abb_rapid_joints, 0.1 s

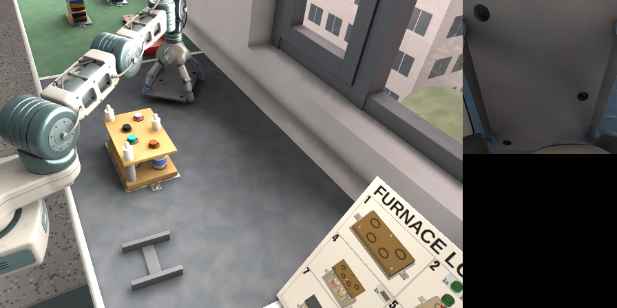R joints -13 -25 71 19 -10 90 -50, 644 382 19, 0 0 -100, -12 99 0, 160, tips 0 -106 150, 107 0 149, 0 106 150, -107 0 149. Torso joints 587. Base. Camera 245 -673 667, 40 65 -64, 88 -48 6
MoveAbsJ [-13.1,-24.7,71.3,19.0,-9.6,89.9,-49.6], vmax, fine, tool0;
g_MoveTo 160.4;
Set_thumb [0.0,-105.8,150.0];
Set_index [106.8,0.0,149.1];
Set_middle [0.0,106.1,149.7];
Set_ring [-106.8,0.0,149.3];
Set_torso [587.0];
Set_base [0.0,0.0,0.0];

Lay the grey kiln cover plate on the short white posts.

MoveAbsJ [-13.1,-24.7,71.5,18.7,-9.6,89.9,-49.6], vmax, fine, tool0;
Set_thumb [0.0,-93.5,155.4];
Set_index [89.8,0.0,156.3];
Set_middle [0.0,87.0,158.1];
Set_ring [-86.8,0.0,158.3];
